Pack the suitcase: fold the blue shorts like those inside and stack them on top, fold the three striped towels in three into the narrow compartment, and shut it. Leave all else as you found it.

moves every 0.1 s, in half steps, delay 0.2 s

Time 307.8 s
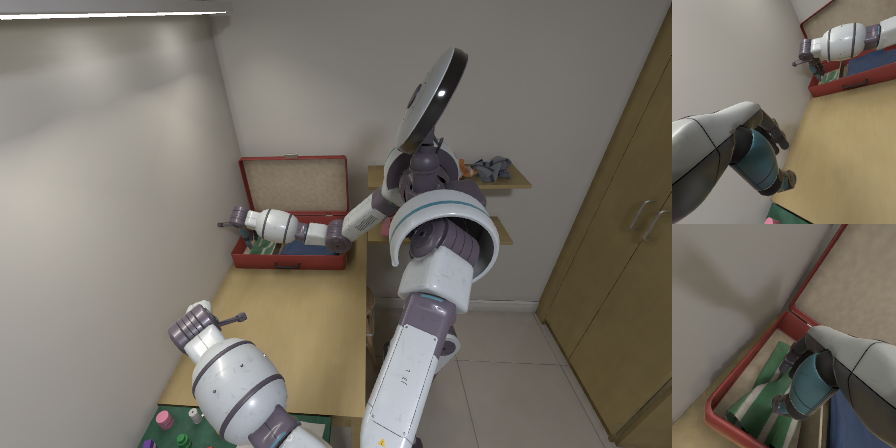C534 R382739564499600500501500600042t521527653i530589655m506589655e495707524 L401690389490598515554518418040t521472653i530412655m506412654e502660285

hold
R498506500
R494512499500502500500
R490518500502504498500
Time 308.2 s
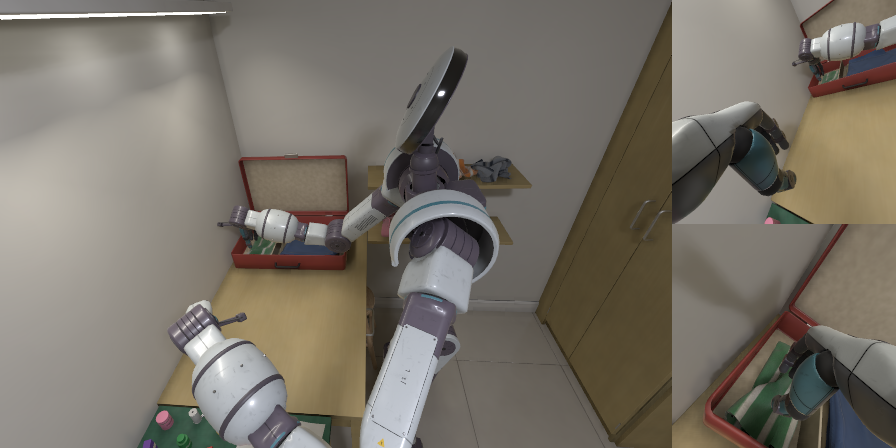C534 R381739564499600500501500600042t521527653i530589655m506589655e495707524 L401690389490598515554518418040t521472653i530412655m506412654e502660285

R486522499502506498500
R484524498502506500500
R484526498504506501500
R484530498504508501500
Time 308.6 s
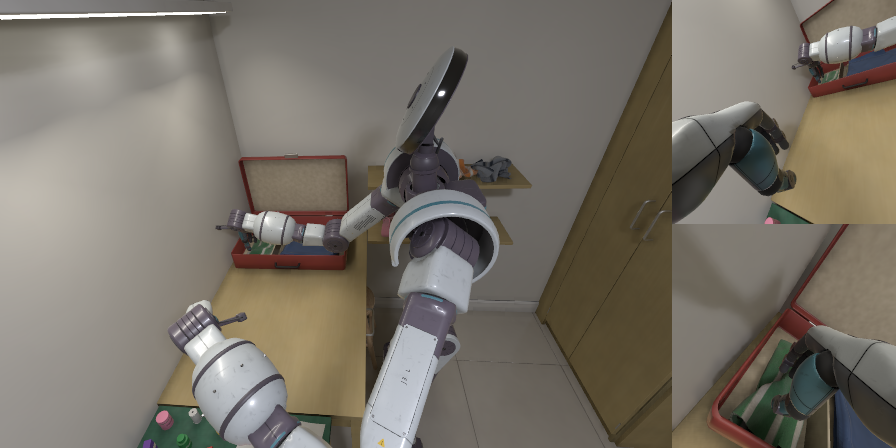C534 R379743564500600501505499600042t521527653i530589655m506589655e492706522 L400690389490598515554518418040t521472653i530412655m506412654e502660285

R486530499502506500500
R492528500502504500500
R498532500
R500534498
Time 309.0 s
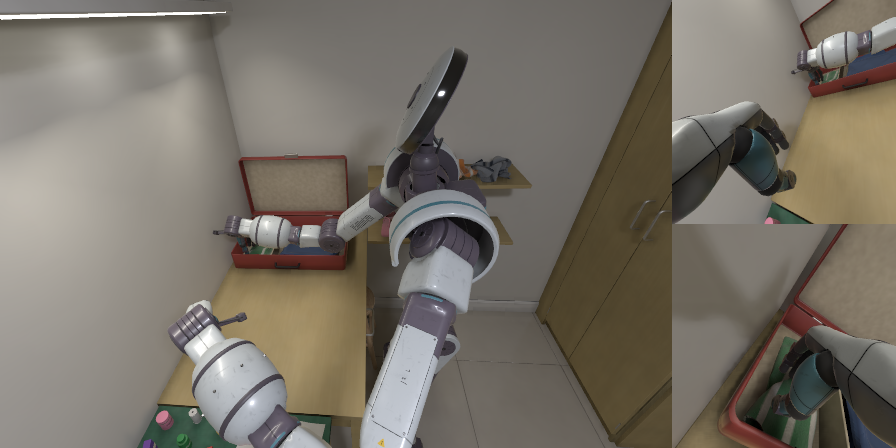C534 R376750564500600503510497599042t521527653i530589655m506589655e488703519 L400690389490598515554518418040t521472653i530412655m506412654e502660286

R504530499
R515520499
R527508498
R533502497
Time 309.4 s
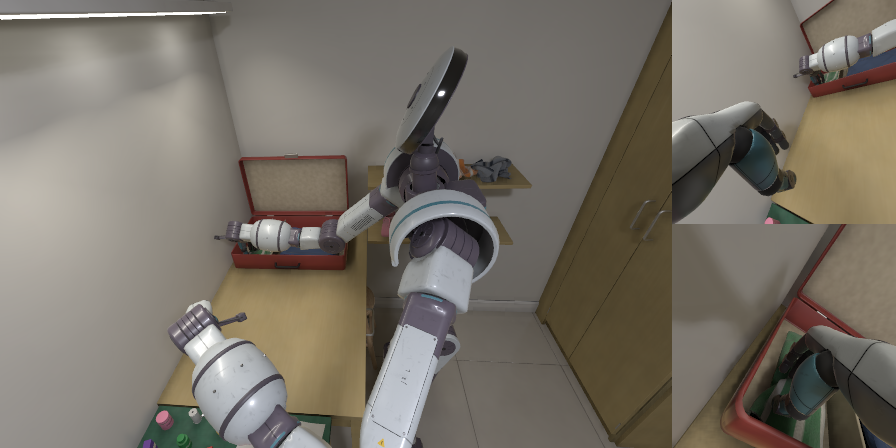C534 R377756564500600504510496599042t522527653i530589655m506589655e489704519 L400690389490598515554518418040t521472653i530412655m506412654e502660285

R533502497
R531500497
R531498497
R523488499
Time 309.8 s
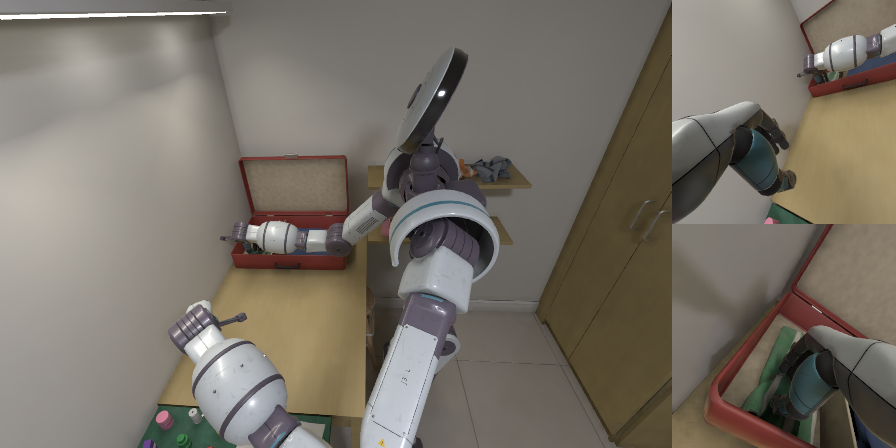C534 R384756563499600504510496599042t522527653i530589655m506589655e497710519 L401690389490598515554518418040t521472653i530412655m506412654e502660285

R510476500
R502468502500498500500e501496513
R502470502498496500500
R499470504498496500500
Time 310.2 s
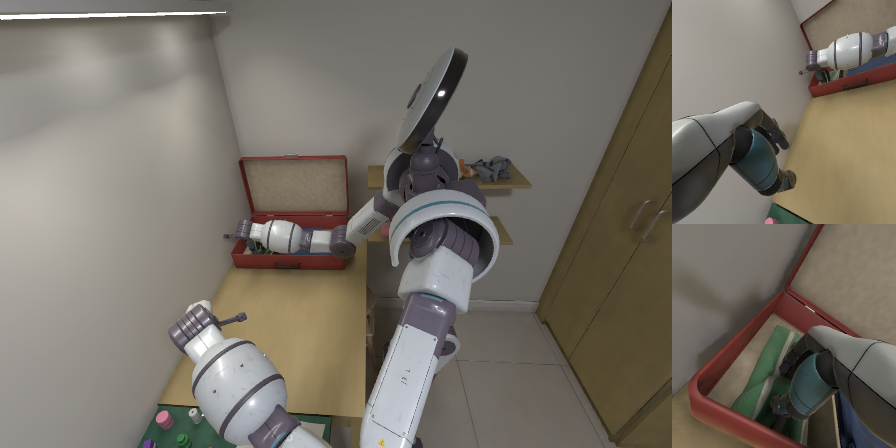C534 R387752563499600504509496600042t522527653i530589655m506589655e500712521 L400690389490598515554518418040t521472653i530412655m506412654e502660285

R495468503498494500500
R493466503496494499500
R493468505496494499500
R495472505498494500500
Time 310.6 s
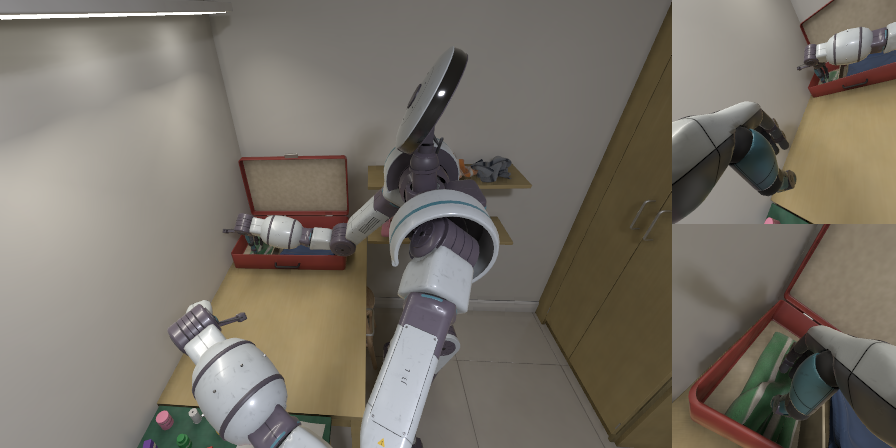C534 R387745564499600502505498600042t522527653i530589655m506589655e499711523 L401690389490598515554518418040t521472653i530412655m506412654e502660286

R495476503498496500500
R496482501498496500500
R498486502
hold
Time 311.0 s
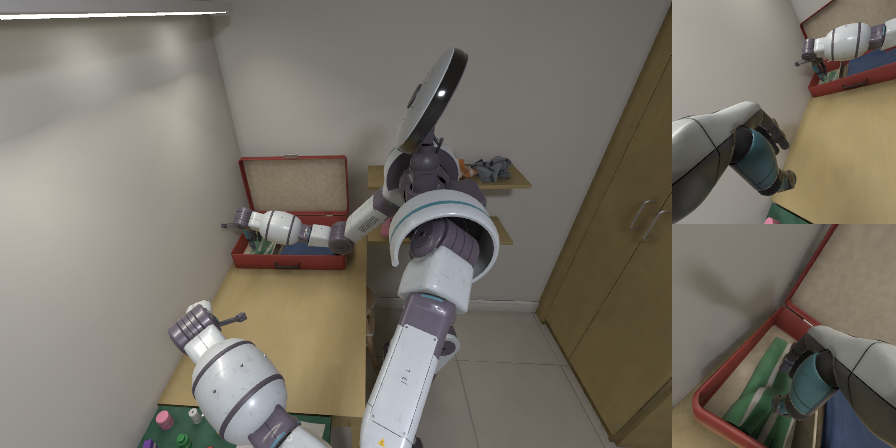C534 R386739564499600500501500600042t522527653i530589655m506589655e498709524 L401690389490598515554518418040t521472653i530412655m506412654e502660286

R500498500
hold
hold
R502500511
R505502522500502500500
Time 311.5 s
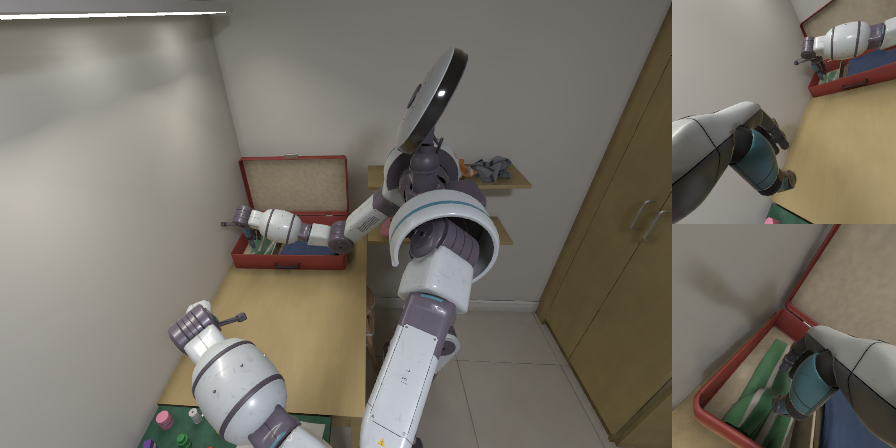C534 R386739564500600500501500600042t522527653i530589655m506589655e498709524 L400690389490598515554518418040t521472653i530412655m506412654e502660286

R507502534
R509504543500504500500
R511506552
R512510554500506500500
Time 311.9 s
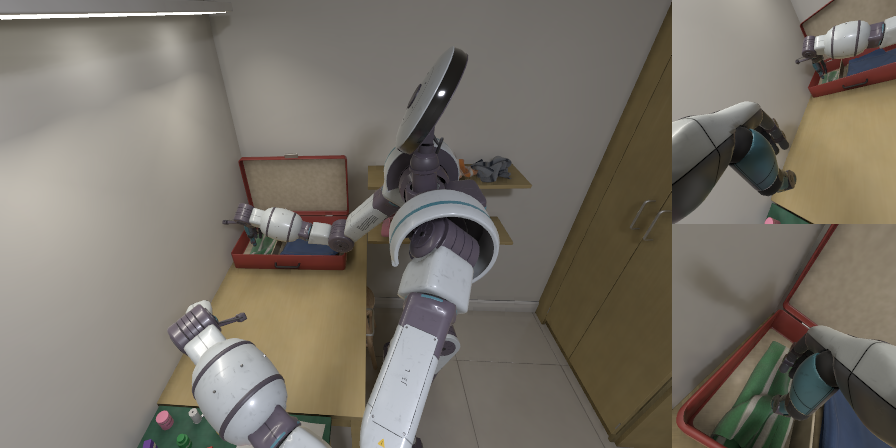C534 R387739571500600500503500600042t522527653i530589655m506589655e498709527 L401690389490598515554518418040t521472653i530412655m506412654e502660285

R512514554500506500500e508494526
R511518552500506502500e508494526
R511524550500506500500
R511530543500506500500
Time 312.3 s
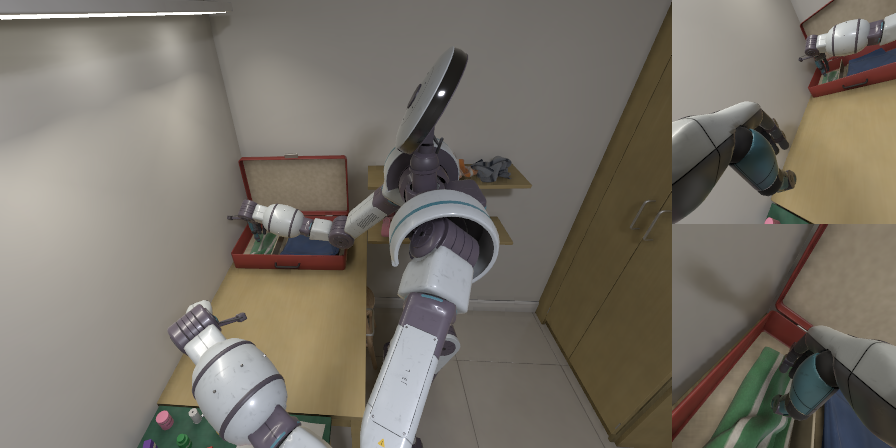C534 R389742582500600500506500600042t522527653i530589655m506589655e499707531 L400690389490598515554518418040t521472653i530412655m506412654e502660285

R509538535
R506546526
R503546515
R501542506
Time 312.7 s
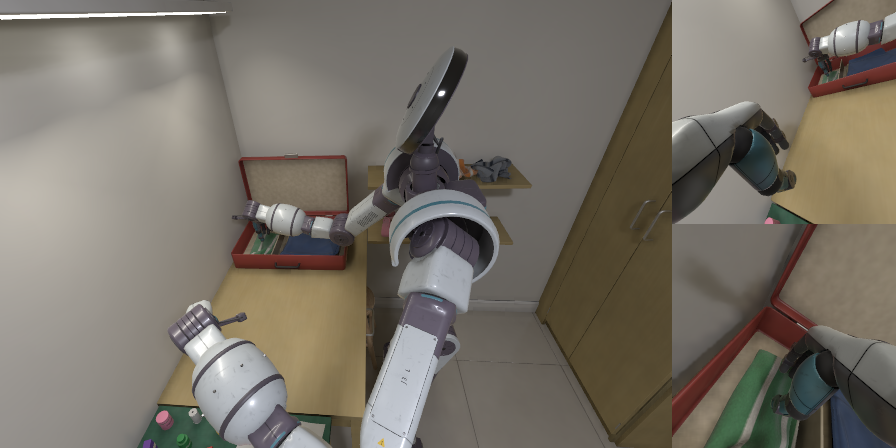C534 R391751591500600499510501600042t522527653i530589655m506589655e501707535 L401690389490598515554518418040t521472653i530412655m506412654e502660285

R502532500
R502522500
R500514500
hold
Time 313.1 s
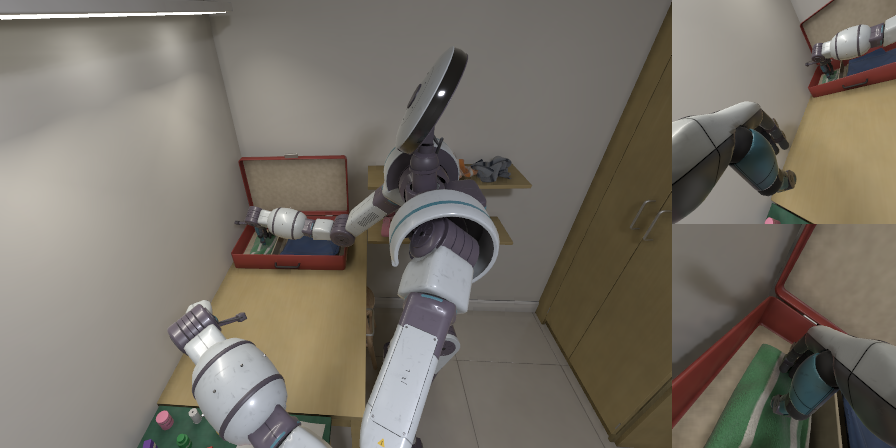C534 R392757592500600500510500600043t522527653i530590655m506589655e501707534 L401690389490598515554518418040t521472653i530412655m506412654e502660286

R498502498i500498499
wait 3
R500504500
R499506504i501498500
R500506508
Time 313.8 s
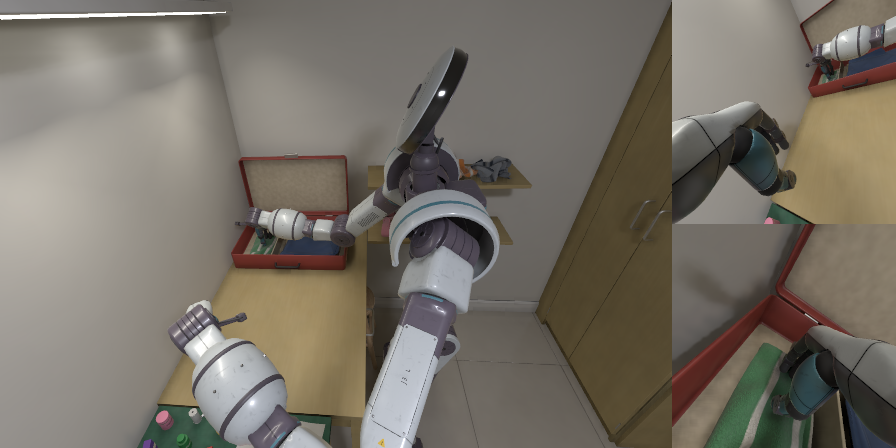C534 R392758592499600500510500600043t521527653i530590654m506589655e501707534 L401690389490598515554518418040t521472653i530412655m506412654e502660286

R501506513
R500506516
R501504521t500501499m499502500
R501504521i500503501m499503501
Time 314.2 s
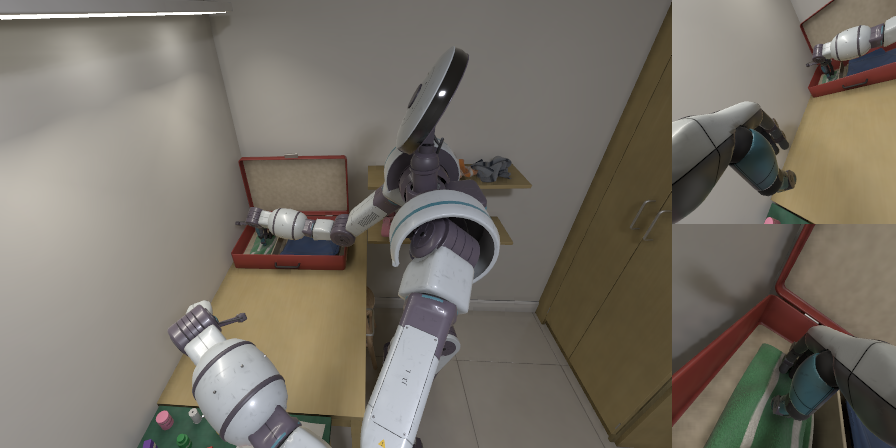C534 R392758593499600500510500600041t521526654i530586654m506588654e501707535 L401690389490598515554518418040t521472653i530412655m506412654e502660285

R501504521t500502499i500505501
R501504521i500506501m500504501
R502504519t500503500i500507501
R503504515i499507501
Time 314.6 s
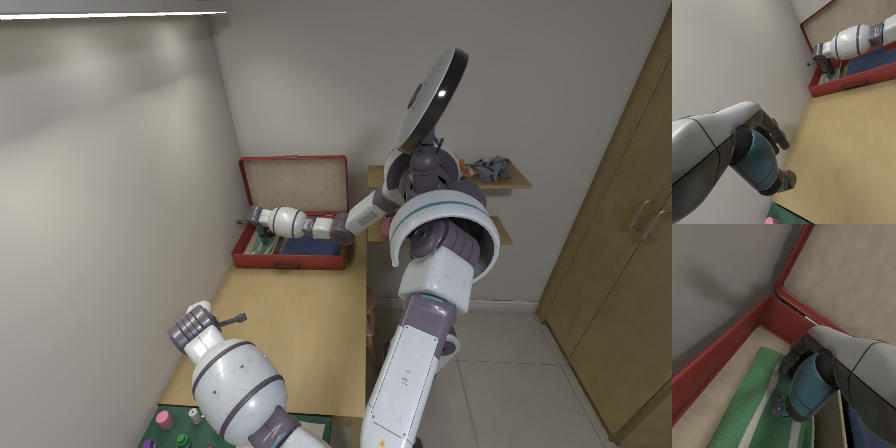C534 R392758596499600500510500600041t521525653i530584654m505588654e501706536 L401690389490598515554518418040t521472653i530412655m506412654e502660285

Ri499507501m500503501
R501504506i500507501
R501504504
Ri500506501
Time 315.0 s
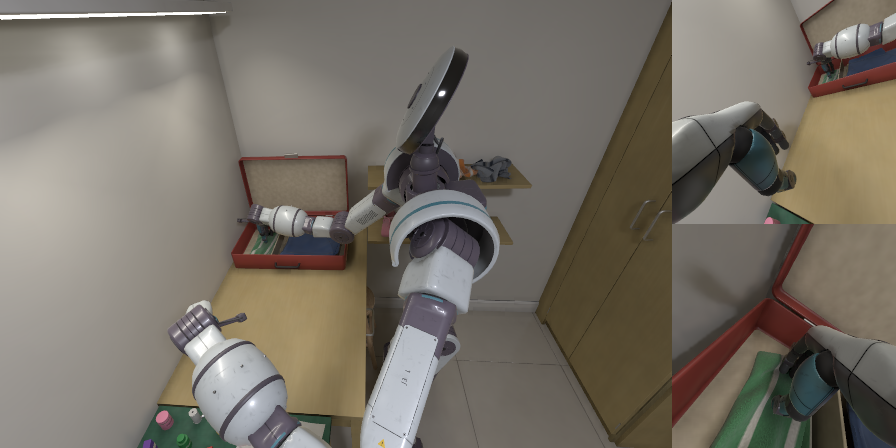C534 R392758599499600500510500600042t521527653i529588654m505590654e500705537 L401690389490598515554518418040t521472653i530412655m506412654e502660286

hold
R502502502
R502492502i500504501m501502501
R502478502t500501501i500503501
R500458498500498500500
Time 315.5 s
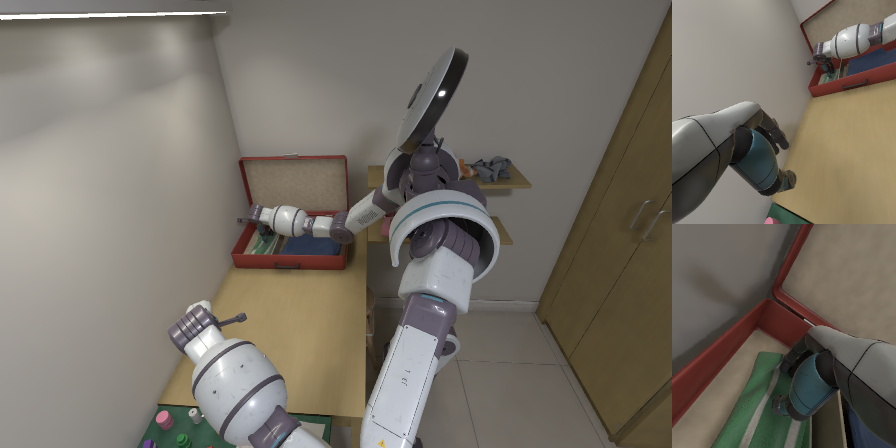C534 R392758599499600500510500600043t521527653i530591655m506590654e501705537 L401690389490598515554518418040t521472653i530412655m506412654e502660286

R498444489t500499501i500498500m500499500
R500444473500496500500t500499499i500496499
R501450457500494498500t500499499m499498499e509506498
R500460445500494498500
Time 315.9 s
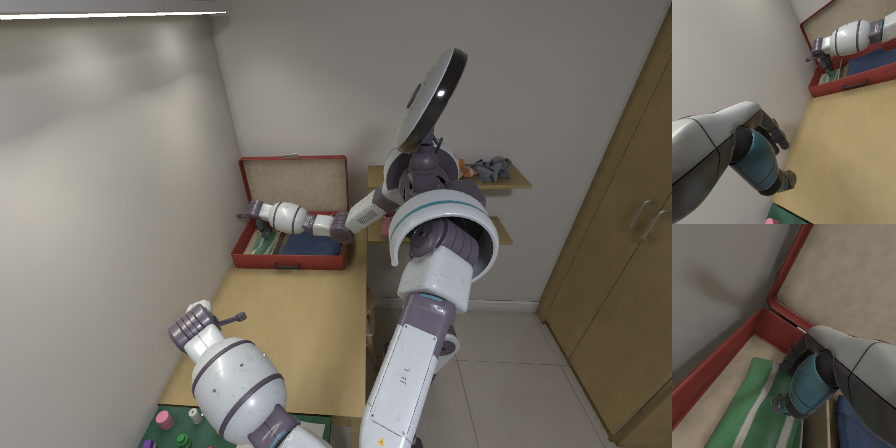C534 R392748598499600500508500600044t521528654i530593656m506591655e501706537 L400690389490598515554518418040t521472653i530412655m506412654e502660286

R499468440500494500500
R498478434498496500500i500499500
R499484432498496498500
R500488436
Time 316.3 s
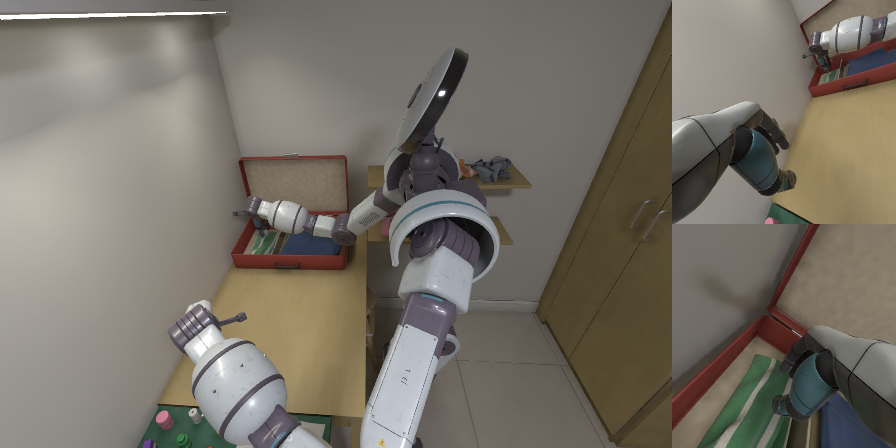C534 R392740586499600501504499600043t521527653i530590655m505589654e503709534 L400690389490598515554518418040t521472653i530412655m506412654e502660286

R500494445500498500500
R499498459498498500500
R500500473
hold
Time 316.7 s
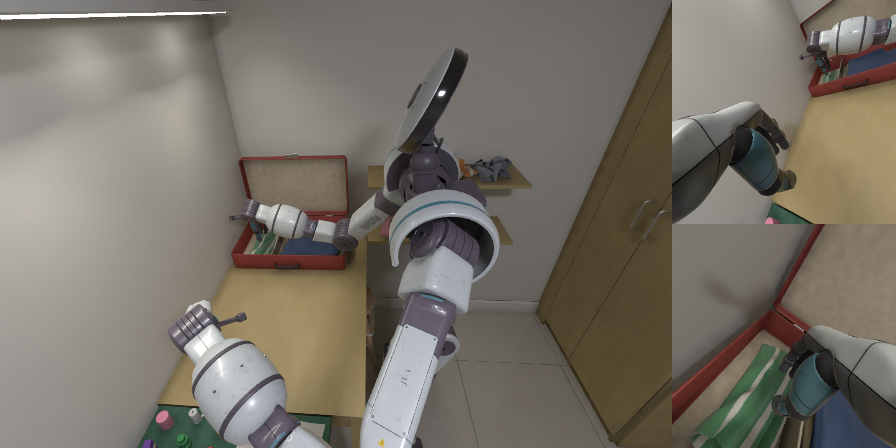C534 R392737573499600501502499600042t521527653i529589655m505589654e504711529 L400690389490598515554518418040t521472653i530412655m506412654e502660286

R501502496500498500500
hold
hold
R499506494500502500500
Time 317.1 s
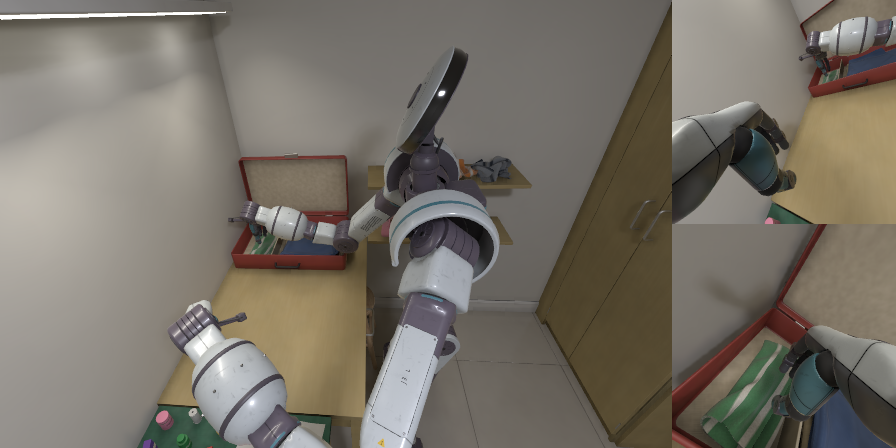C534 R392737570499600500501500600042t521527653i529589655m505589654e504712528 L400690389490598515554518418040t521472653i530412655m506412654e502660286

R498512489500504500500
R500520484500506498500
R500524482500508500500e498502489
R499528479500508500500
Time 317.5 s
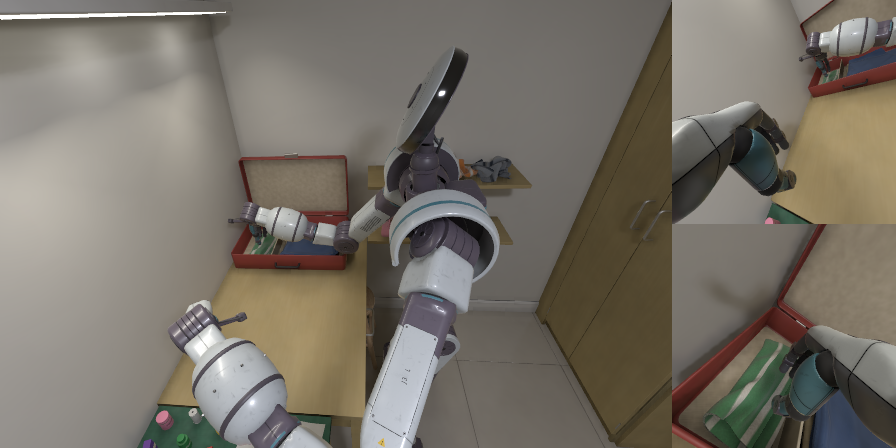C534 R392739569499600500503500600042t521527653i529589655m505589654e503712526 L401690389490598515554518418040t521472653i530412655m506412654e502660286

R500532480500508500500
R500536482500508500500
R499536485500508500500
R498536491500508500500
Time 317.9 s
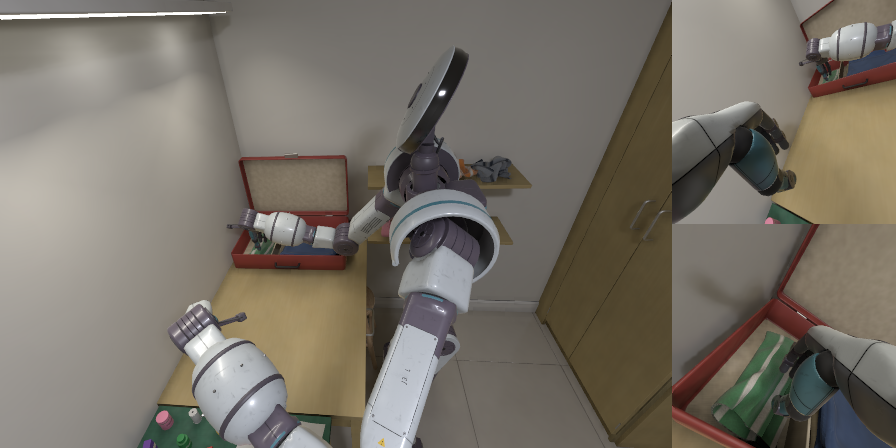C534 R392746564499600500509500600042t521527653i529589655m505589654e503713523 L401690389490598515554518418040t521472653i530412655m506412654e502660286

R499538494
R501536496
R500530500
R500522500
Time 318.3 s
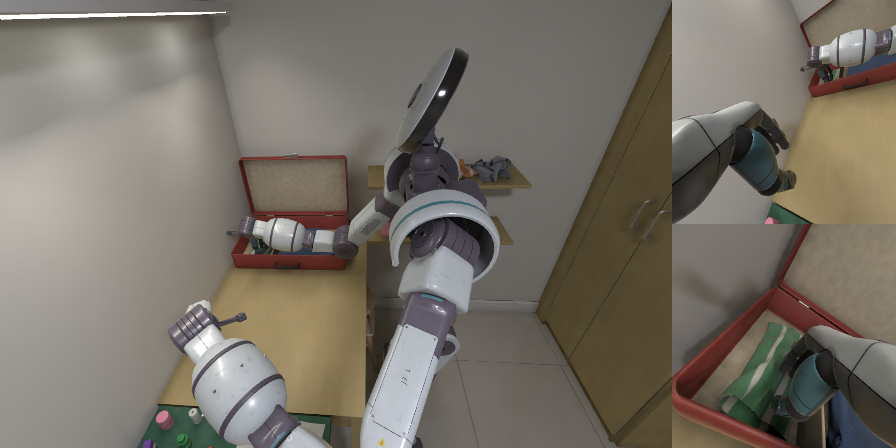C534 R392754562500600500513500599042t521527653i529589655m505589654e503714520 L400690389490598515554518418040t521472653i530412655m506412654e502660286

R500516500
R504508499500498500500
R506504499500494500500
R508502500500492500500
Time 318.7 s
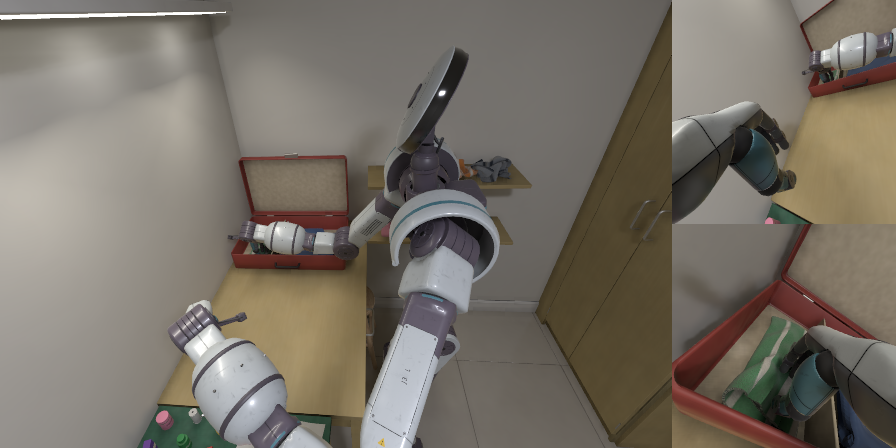C534 R392758562499600500513500599042t521527653i529589655m505589654e503714519 L401690389490598515554518418040t521472653i530412655m506412654e502660286

R511502498500492500500t500500501
R513502497500490500500
R513502497500488500500i501500500m501500501
R511500496500488500500t499499500
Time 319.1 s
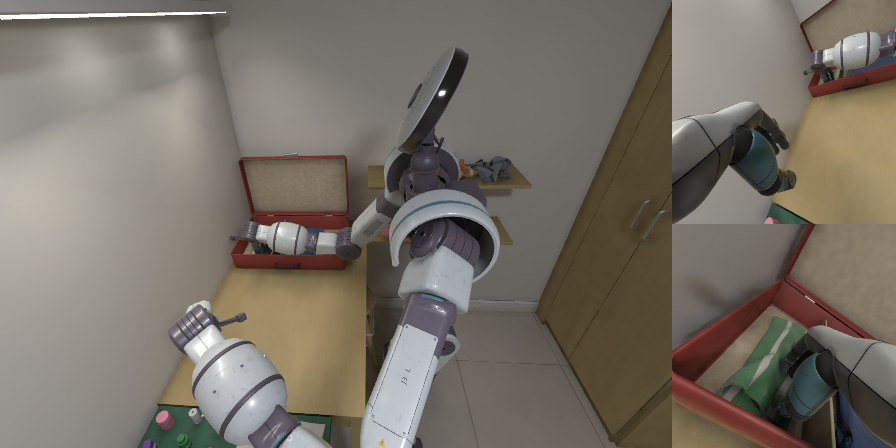C534 R394758562499600500507500600042t522527653i530589655m505589654e507717521 L400690389490598515554518418040t521472653i530412655m506412654e502660286

R511502498498490500500
R509502498498492500500m500501500
R506500499t498499500
R502492500500498500500i499500500
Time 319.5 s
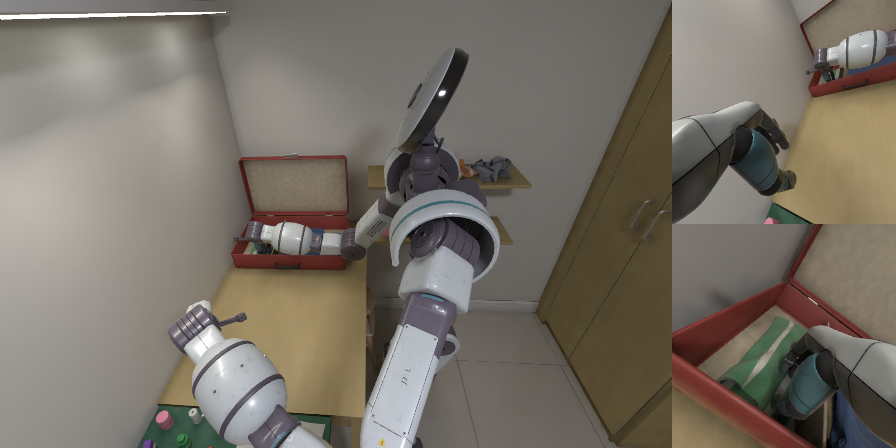C534 R396758561499600500499500600042t522527654i531589655m507589655e512718522 L401690389490598515554518418040t521472653i530412655m506412654e502660286

R502482500
R500470502m499500500e495494511
R499462504e493492513
R497456505t501500500e488490510
